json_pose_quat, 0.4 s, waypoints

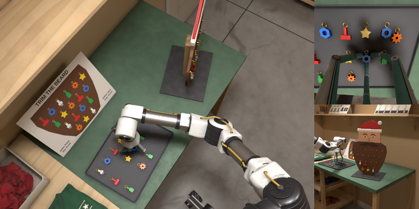R 562 -24 16, 0 0 -100, -18 -98 0, 27, tips 0 -20 200, 17 10 200, -18 10 199. Base. Camera 195 87 1415, 31 -23 -93, -66 -75 -3
{"arm": {"position": [0.562, -0.024, 0.016], "rotation": [0.000, 0.996, -0.092, 0.000], "gripper": 0.027, "thumb": [0.000, -0.020, 0.200], "index": [0.017, 0.010, 0.200], "middle": [-0.018, 0.010, 0.199]}, "base": [0.000, 0.000, 0.000]}

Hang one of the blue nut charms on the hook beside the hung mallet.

{"arm": {"position": [0.562, -0.023, 0.015], "rotation": [-0.006, 0.995, -0.096, -0.001], "gripper": 0.008, "thumb": [0.000, -0.012, 0.198], "index": [0.009, 0.005, 0.197], "middle": [-0.010, 0.005, 0.197]}}
